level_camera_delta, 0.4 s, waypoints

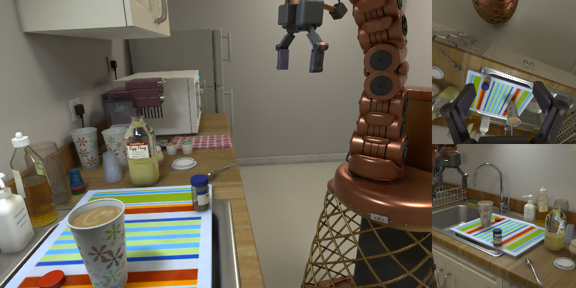R 171 54 618, -4 100 -1, 39 1 -92, 96. Camera 411, -2 32 95, 100 5 0

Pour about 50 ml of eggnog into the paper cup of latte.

R457522540488556518500
